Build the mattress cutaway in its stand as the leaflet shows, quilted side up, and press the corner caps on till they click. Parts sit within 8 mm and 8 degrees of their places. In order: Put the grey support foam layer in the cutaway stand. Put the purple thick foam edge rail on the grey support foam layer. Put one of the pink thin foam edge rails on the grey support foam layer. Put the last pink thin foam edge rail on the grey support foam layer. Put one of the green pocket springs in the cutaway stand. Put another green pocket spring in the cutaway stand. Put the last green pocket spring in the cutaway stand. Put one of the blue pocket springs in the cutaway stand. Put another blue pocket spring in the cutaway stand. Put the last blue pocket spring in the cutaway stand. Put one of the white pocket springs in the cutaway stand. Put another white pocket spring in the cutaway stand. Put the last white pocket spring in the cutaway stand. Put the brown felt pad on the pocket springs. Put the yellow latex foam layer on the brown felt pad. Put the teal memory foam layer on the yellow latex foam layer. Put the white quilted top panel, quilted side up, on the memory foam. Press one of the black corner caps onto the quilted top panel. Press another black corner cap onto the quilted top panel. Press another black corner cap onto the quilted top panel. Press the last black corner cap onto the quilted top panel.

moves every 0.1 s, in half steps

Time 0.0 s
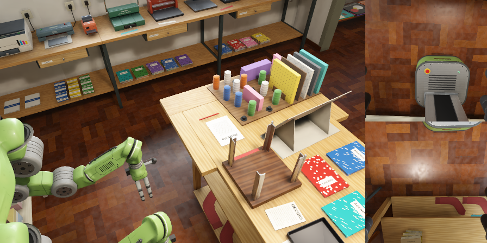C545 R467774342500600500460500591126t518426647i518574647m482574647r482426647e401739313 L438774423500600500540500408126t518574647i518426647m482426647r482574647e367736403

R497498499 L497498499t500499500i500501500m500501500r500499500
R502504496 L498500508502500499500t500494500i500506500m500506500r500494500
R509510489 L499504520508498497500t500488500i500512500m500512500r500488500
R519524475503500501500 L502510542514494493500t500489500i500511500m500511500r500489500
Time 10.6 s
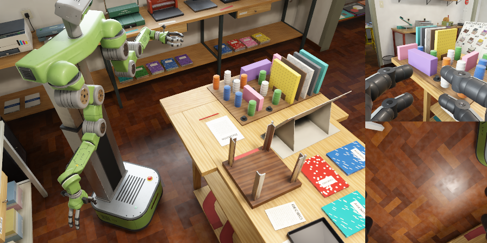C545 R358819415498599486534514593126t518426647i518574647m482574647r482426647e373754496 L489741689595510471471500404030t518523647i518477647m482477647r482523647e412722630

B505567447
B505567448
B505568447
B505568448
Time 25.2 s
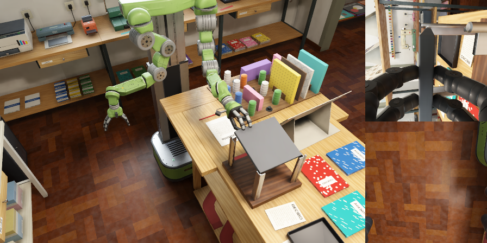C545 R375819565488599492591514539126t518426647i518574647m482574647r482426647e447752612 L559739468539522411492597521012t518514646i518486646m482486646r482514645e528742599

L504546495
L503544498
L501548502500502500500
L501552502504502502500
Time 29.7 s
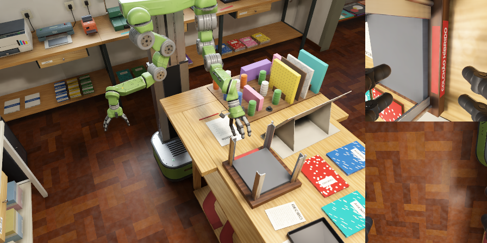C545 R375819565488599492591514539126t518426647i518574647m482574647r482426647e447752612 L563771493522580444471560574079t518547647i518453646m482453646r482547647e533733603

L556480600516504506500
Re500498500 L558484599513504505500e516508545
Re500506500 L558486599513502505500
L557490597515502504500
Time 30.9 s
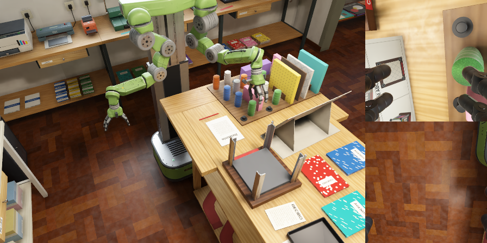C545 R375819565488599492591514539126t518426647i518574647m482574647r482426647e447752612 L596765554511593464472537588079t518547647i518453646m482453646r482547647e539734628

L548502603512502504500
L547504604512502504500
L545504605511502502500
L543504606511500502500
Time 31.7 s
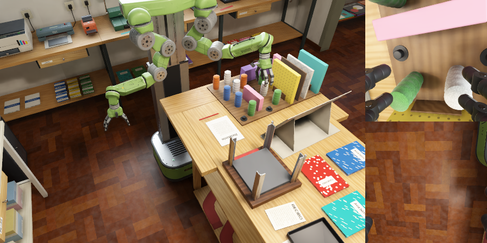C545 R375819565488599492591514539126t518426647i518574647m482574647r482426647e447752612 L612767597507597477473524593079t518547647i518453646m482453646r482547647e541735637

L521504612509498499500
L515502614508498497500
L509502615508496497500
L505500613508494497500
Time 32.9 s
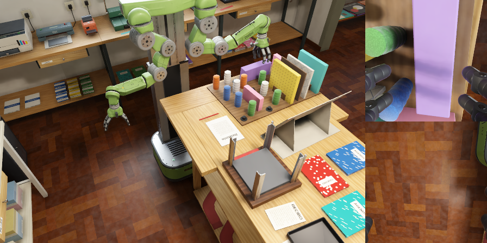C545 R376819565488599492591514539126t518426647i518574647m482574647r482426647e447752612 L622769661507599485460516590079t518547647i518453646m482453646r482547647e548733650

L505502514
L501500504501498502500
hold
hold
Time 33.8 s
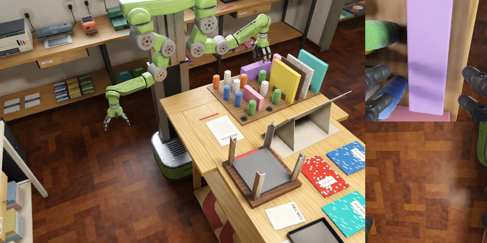C545 R375819565488599492591514539126t518426647i518574647m482574647r482426647e447752612 L622770663506599486458515590079t518547647i518453646m482453646r482547647e549733650

hold
hold
L502510499t500494500i500505500m500505500r500495500
L501524497
L501540494i500505500m500505500r500495500
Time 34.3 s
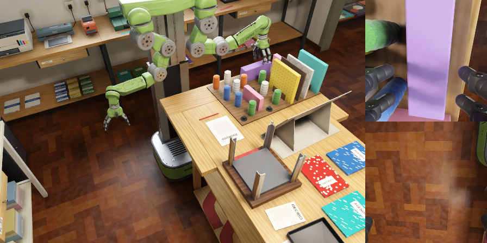C545 R375819565488599492591514539126t518426647i518574647m482574647r482426647e447752612 L623773662506599486458515590070t518542647i518457646m482457646r482543647e549735650

L499548496t500495500i500505500m500505500r500495500
L501542497501500497500i500505500m500505500r500495500
L499528498t500495500i500505500m500505500r500495500
L497514499t500495500i500505500m500505500r500495500
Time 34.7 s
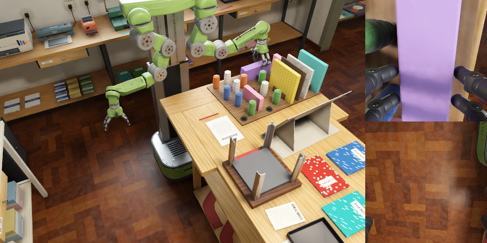C545 R375819565488599492591514539126t518426647i518574647m482574647r482426647e447752612 L623781662507599486458516590059t518537647i518462647m482462646r482538647e548741650

Lt500495500i500505500m500505500r500495500
Lt500495500i500505500m500505500r500495500
Lt500500499i500501500m500500501r500495500
Lt500497499i500504499m500504499r500496499
Lt500494499i500509499m500510499r500492499
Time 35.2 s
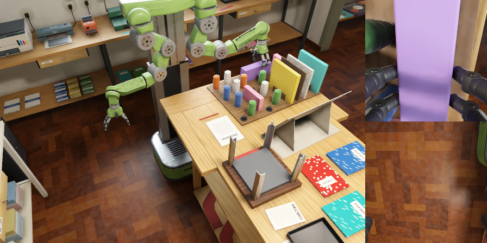C545 R375819565488599492591514539126t518426647i518574647m482574647r482426647e447752612 L623781662507599486458516590052t518534646i518465646m482465646r482534647e547741649

Lt500490498i500514497m500514497r500487497
Lr500486497
Li500512498
hold
Lt500493499
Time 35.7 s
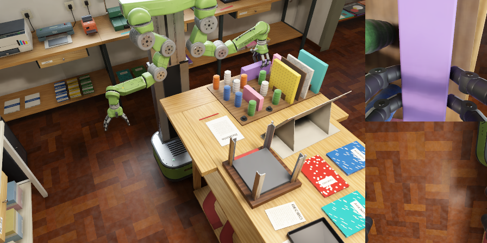C545 R375819565488599492591514539126t518426647i518574647m482574647r482426647e447752612 L623781662507599486458516590045t518530646i518470646m482469646r482530646e547741649

hold
hold
L498488501m500508499
Re500498500 L500476500498500501500e509494503
L507458503500498500500
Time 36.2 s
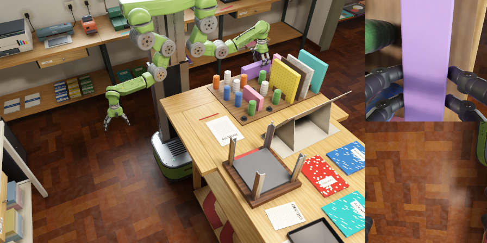C545 R375819565488599492591514539126t518426647i518574647m482574647r482426647e447752612 L623779662507599486458516589042t518529646i518471646m482471646r482529646e548740650

L518442505
L533428509501498497500
L545424513499500496500r500492498
L553422514
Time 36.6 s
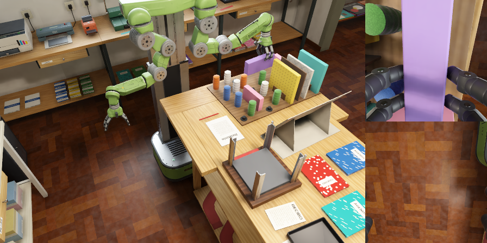C545 R375819565488599492591514539126t518426647i518574647m482574647r482426647e447752612 L629766664509599486457516589041t518528646i518472646m482472646r482528646e555732652

L554422512501500497500m500506499
L551428507500500500500
L544438504499500503500
L530456501501502504500
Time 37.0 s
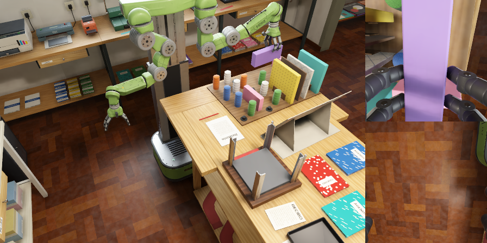C545 R376819565488599492591514539126t518426647i518574647m482574647r482426647e447752612 L640752665508599486458516589040t518528646i518472646m482472646r482528645e566718655

L516472501
L506486501500500500500
L500492500
hold
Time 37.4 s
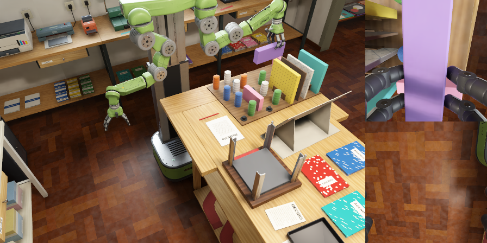C545 R376819565488599492591514539126t518426647i518574647m482574647r482426647e447752612 L643748666506599486458516589040t518528646i518472646m482472646r482528645e569714655

hold
hold
B501494500
B502485500
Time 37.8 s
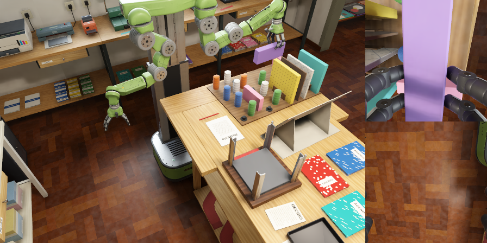C545 R375819565488599492591514539126t518426647i518574647m482574647r482426647e446752611 L642748665507599486458516589040t518528646i518472646m482472646r482528645e569715655

B503473500
B504462499
B506451499
B507443500
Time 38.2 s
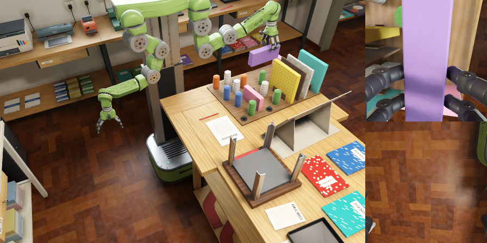C545 R362819558488599492591514539126t518426647i518574647m482574647r482426647e433752604 L630748658507599486458516589040t518528646i518472646m482472646r482528645e555714647

B508437500
B508433499
B508431499
B508432499
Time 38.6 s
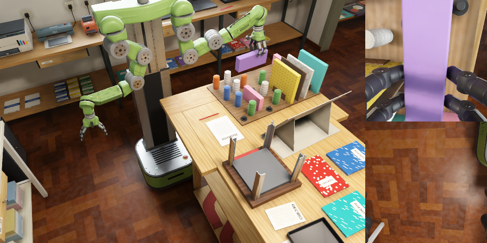C545 R342819546488599492591514539126t518426647i518574647m482574647r482426647e410752590 L609748645507599486458516589040t518528646i518472646m482472646r482528645e533715634

B508433500
B507437500
Lm500505499 B506443500
B506451499
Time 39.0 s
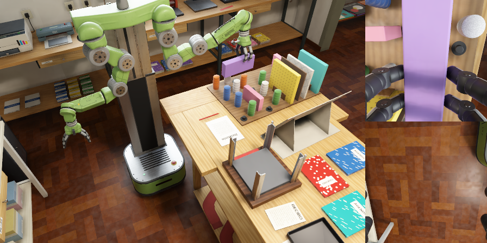C545 R315820531489599492591514539126t518426647i518574647m482574647r482426647e387752578 L582747630507599486458516589040t518528646i518472646m482472646r482528645e510715621

B505460499
B504471500
B502483500
L506504505 B502493500
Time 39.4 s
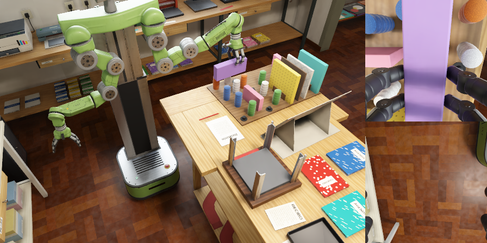C545 R304820524489599492591513539126t518426647i518574647m482574647r482426647e376752571 L571747623507599486458516590040t518528646i518472646m482472646r482528645e499715614

Lt500495498 B507498500
B516499500
Lr500493499 B528498500
Lt500496499 B538496500
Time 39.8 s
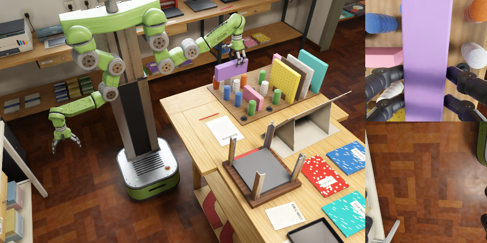C545 R306819520488599491591514539126t518426647i518574647m482574647r482426647e378752565 L573748620507599485458516589040t518528645i518472646m482472646r482528645e500715608

B547495500
B554494500
B559494500
B561494500
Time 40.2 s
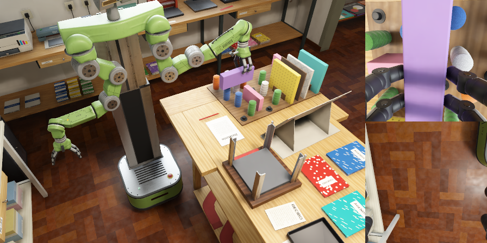C545 R312819498488599492591514539126t518426647i518574647m482574647r482426647e384752545 L579748597507599486458516590040t518528645i518472646m482472646r482528646e506715587

B562494500
B561494500
B558494500
B553495500
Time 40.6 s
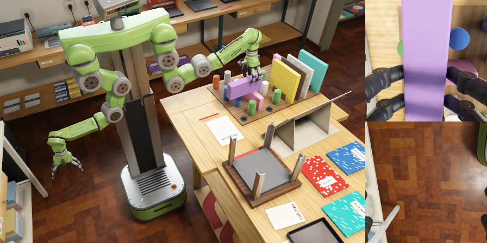C545 R320819474488599492591514539126t518426647i518574647m482574647r482426647e391752521 L588748573507599486458516590040t518528645i518472646m482472646r482528646e514715564

B546495500
B537496500
B528497500
B517499500
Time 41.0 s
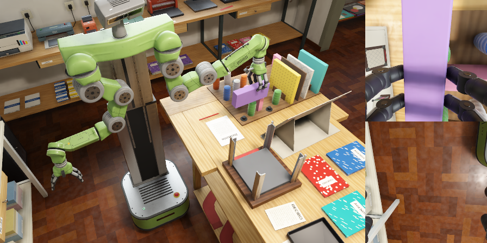C545 R325819458488599493591514539126t518426647i518574647m482574647r482426647e396752505 L592748557507599486458515590040t518528645i518472646m482472646r482528646e519715548

hold
hold
hold
hold
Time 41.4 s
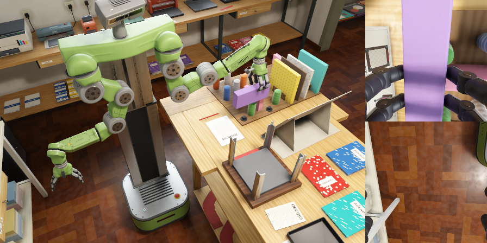C545 R325819458488599492591514539126t518426647i518574647m482574647r482426647e397752504 L593748557507599486458516589040t518528645i518472646m482472646r482528646e519715547

hold
hold
Li500507498
hold
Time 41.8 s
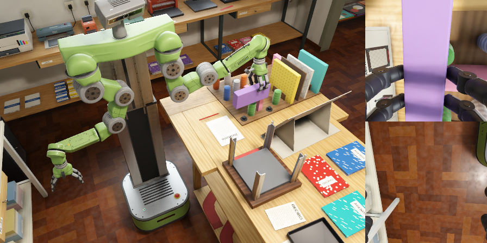C545 R325819457488599492591514539126t518426647i518574647m482574647r482426647e397752504 L593748556507599486458516590040t518528645i518472646m482472646r482528646e519715546

hold
L502492492
L509486474499498498500
L521474449498498497500
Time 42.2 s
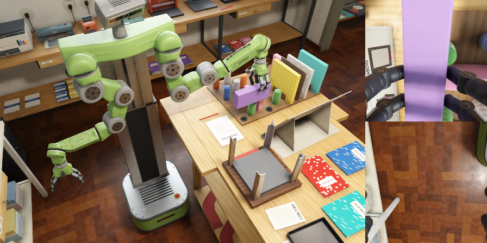C545 R325819457488599492591514539126t518426647i518574647m482574647r482426647e397752504 L594747555507599486458516589039t518528645i518472645m482472646r482528646e520714546

L528462428495498496500
L531452414495496496500
L528446406495494496500
L521442403495496496500e520474465
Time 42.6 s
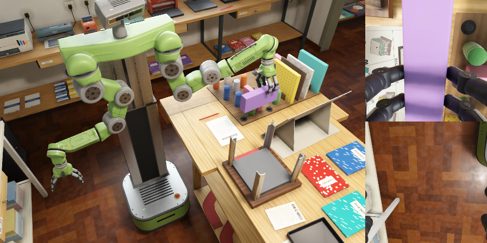C545 R325819457488599492591514539126t518426647i518574647m482574647r482426647e397752504 L600738538510598483456519588039t518528645i518472645m482472646r482528646e524707540

L515440402495496493500e518478463
L508440402497496495500e516476460
L503440401497496495500e513474459
L497442400497498495500
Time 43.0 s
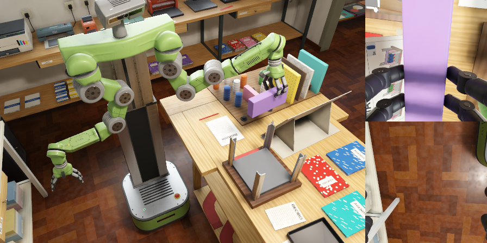C545 R325819457488599492591514539126t518426647i518574647m482574647r482426647e397752504 L603726517513597481454523586039t518528645i518472645m482472646r482528646e527702532

L492446399497498495500
L484448399497498495500
L477452399497498495500e496482455
L470458397498498494500e495490450
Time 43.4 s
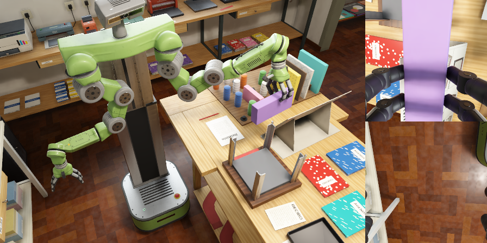C545 R325819457488599492591514539126t518426647i518574647m482574647r482426647e397752504 L601716496517597480453525585039t518528645i518472645m482472646r482528646e527697523

L465470396e491492448
L461486393502502499500
L462504395503504501500
L470530399504504502500
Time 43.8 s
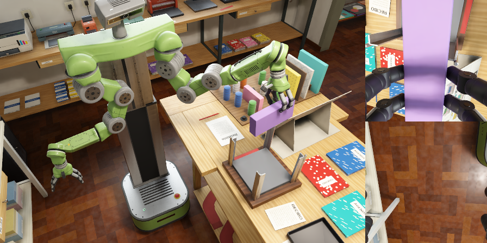C545 R325819457488599492591514539126t518426647i518574647m482574647r482426647e397752504 L595713474518597482454525585039t518528645i518472645m482472646r482528646e525696512

L480554407503506505500
L492574418503506505500
L501584427502506506500
L506592438502506506500e513542467
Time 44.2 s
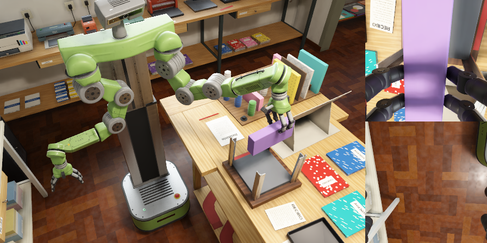C545 R325819457488599492591514539126t518426647i518574647m482574647r482426647e397752504 L593727456513598485457520588039t518528645i518472645m482472646r482528646e527703502

L509596446502506506500
L509600453502506503500
L509600457501506502500
L507600468499504503500
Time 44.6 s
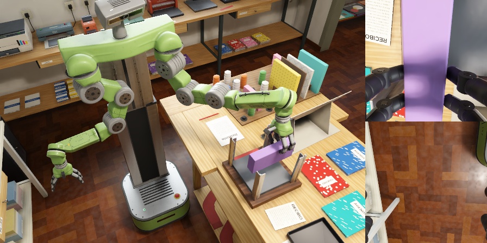C545 R325819457488599492591514539126t518426647i518574647m482574647r482426647e397752504 L595748445508599487460516590039t518528645i518472645m482472646r482528646e530711496

L507590478
L504568488
L502544496
L498520501
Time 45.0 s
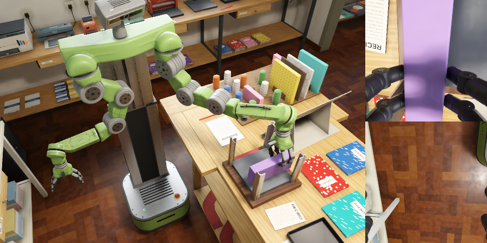C545 R325819457488599492591514539126t518426647i518574647m482574647r482426647e397752504 L596763441507599486460515590039t518528645i518472645m482472646r482528646e530718494

hold
L498496501
hold
L498500501
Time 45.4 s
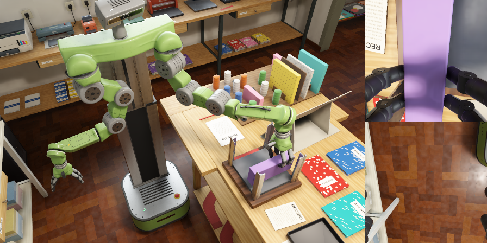C545 R325819457488599492591514539126t518426647i518574647m482574647r482426647e397752504 L596764441508599486460516590039t518528645i518472645m482472646r482528646e530719494

L498508497498502501500
L497518492
L498524487498500501500
L501524480497500499500
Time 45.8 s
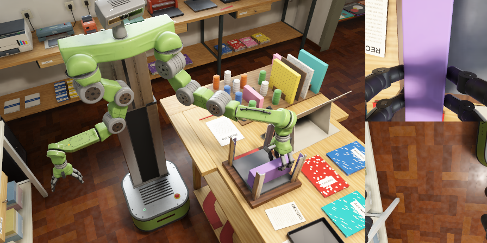C545 R325819457488599492591514539126t518426647i518574647m482574647r482426647e397752504 L596769439507599485460516590039t518528645i518472645m482472646r482528646e531720494

L505514475
L507504476r500492498
L508500480
L504502485
